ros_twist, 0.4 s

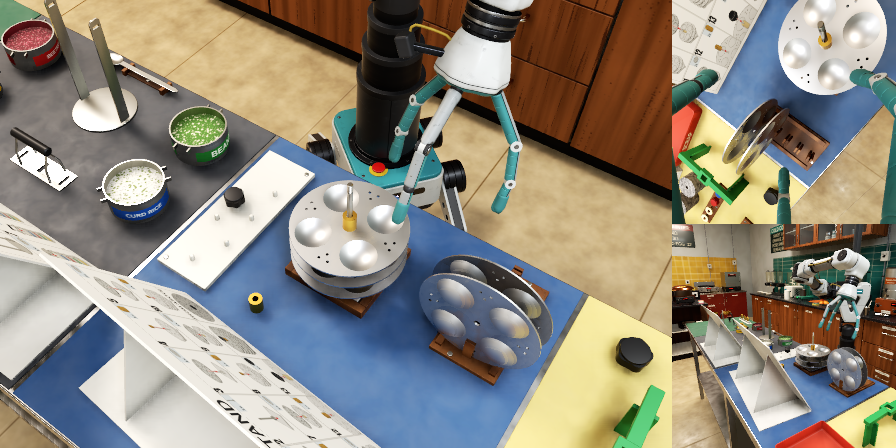R 705 -215 215, 24 -30 -92, -59 71 -38, 159, tips 0 -86 199, 75 43 200, -74 43 200. Base. Camera 1222 -485 879, -59 17 -79, 28 96 0

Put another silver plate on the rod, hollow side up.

twist: {linear: {x: 0.101, y: 0.135, z: 0.004}, angular: {x: -0.53, y: -0.44, z: 0.00}}
gripper: {position: 0.175}
thumb: {thumb_x: 0.000, thumb_y: -0.014, thumb_z: 0.000}
index: {index_x: 0.010, index_y: 0.007, index_z: -0.002}
middle: {middle_x: -0.013, middle_y: 0.007, middle_z: -0.002}
cmd_vel: {linear: {x: 0.000, y: 0.000}, angular: {z: 0.000}}
